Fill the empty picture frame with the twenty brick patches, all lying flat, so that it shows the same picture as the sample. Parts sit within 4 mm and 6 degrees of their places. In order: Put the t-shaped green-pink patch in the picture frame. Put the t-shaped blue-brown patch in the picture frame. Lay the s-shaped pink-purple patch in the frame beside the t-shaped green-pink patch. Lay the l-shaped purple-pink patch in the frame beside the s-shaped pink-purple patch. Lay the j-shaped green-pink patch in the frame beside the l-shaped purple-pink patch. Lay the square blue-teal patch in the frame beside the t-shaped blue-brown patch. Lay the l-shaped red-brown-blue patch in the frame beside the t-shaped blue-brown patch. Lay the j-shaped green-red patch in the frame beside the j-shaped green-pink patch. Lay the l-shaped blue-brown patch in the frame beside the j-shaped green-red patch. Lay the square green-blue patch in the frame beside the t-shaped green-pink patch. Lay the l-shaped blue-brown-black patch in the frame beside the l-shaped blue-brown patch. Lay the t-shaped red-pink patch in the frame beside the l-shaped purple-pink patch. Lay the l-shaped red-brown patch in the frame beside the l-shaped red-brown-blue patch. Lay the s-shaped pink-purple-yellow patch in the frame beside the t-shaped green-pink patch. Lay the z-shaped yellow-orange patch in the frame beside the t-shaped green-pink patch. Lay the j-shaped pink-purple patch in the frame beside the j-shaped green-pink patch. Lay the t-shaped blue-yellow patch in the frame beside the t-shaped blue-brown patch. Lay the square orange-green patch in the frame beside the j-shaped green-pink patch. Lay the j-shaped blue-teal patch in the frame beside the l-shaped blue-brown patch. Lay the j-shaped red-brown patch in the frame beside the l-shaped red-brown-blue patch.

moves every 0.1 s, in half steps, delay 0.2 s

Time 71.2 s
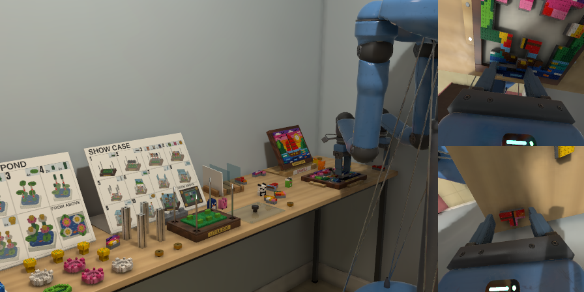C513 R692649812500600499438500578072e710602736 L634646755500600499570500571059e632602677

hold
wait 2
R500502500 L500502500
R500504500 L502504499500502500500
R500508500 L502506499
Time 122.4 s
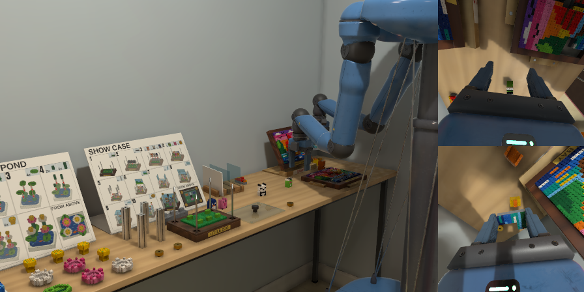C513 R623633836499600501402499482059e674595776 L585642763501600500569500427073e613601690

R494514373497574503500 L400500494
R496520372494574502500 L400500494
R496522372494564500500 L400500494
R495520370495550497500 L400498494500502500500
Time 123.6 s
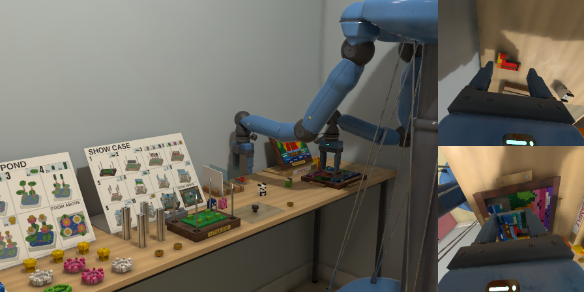C513 R620642754500600500430500572059e698603748 L524645759501600500567500426073e583588706

R499510490
R499504498
L502500499
hold
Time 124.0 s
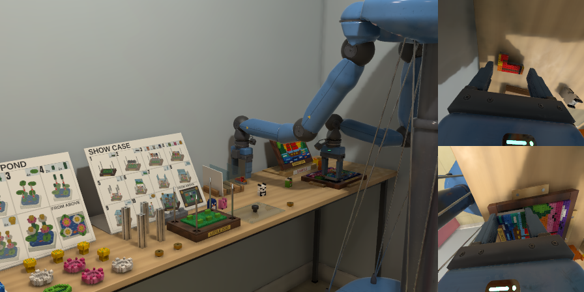C513 R620646746500600500430500572059e698603748 L523650759500600500567500425073e583588706

L500500500
hold
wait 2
R500502500 L500502500500502500500
R502504499 L500504500
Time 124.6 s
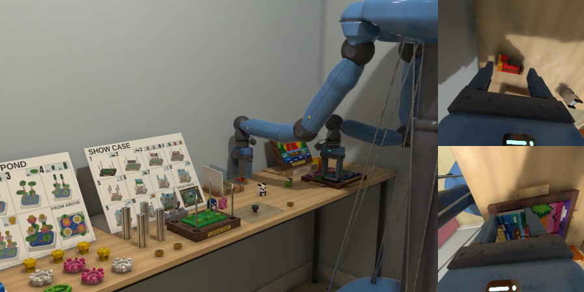C513 R620647746500600499430500572059e698603748 L523650759500600500567500425073e583588706

R502508499 L500508500
R500510500 L500510500
R500510500 L500510500500502500500
R502510501 L500510500
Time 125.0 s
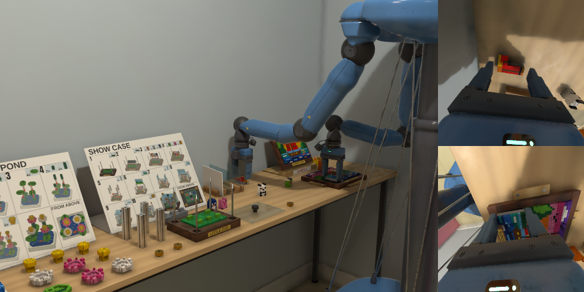C513 R620648746500600499430500572059e699603748 L523651759500600500566500425073e583588706

R502510501 L500510500
R500508500 L500508500
R500504500
hold
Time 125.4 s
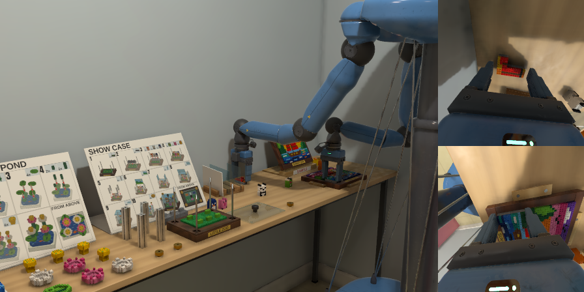C513 R620650746500600499430500572059e699603748 L523654759500600500565500424073e583588706

hold
R500500500502500499513 L502500499500500500479
hold
hold
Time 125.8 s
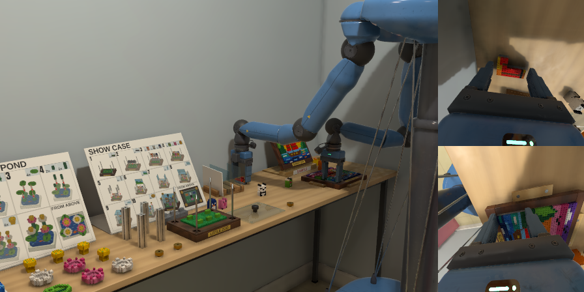C513 R620651746500600500430500572059e699603748 L523654759500600500565500424073e583588706

hold
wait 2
L500498500
R500494500 L500492500500500500490
R502490499 L500484500
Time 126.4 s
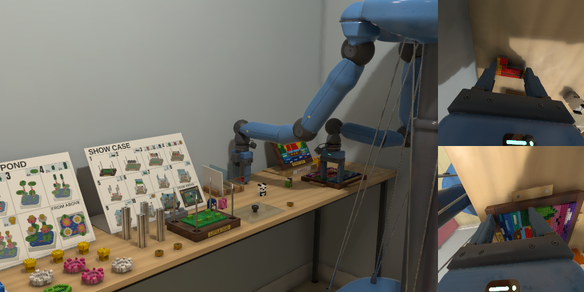C513 R620651746500600500430500572072e699603748 L523654759500600500565500424059e583588706

R506484505 L500466500
R514480513 L502448499
R529482529 L520442503500506500500
R541486542 L541446505500516500500
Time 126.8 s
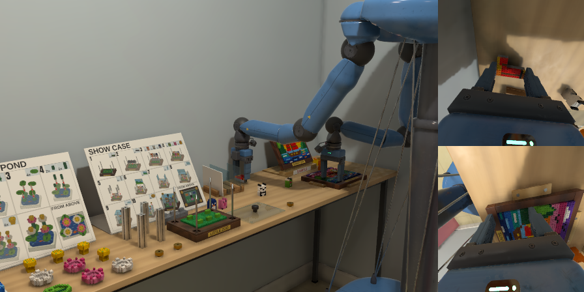C513 R621649746500600500430500572072e699603748 L523650759500600500565500424059e583588706

R550488550 L572464510498530501500
R554490555 L598484515498540499500
R556492557 L613496517499546498500
R556492555 L619500515499548498500
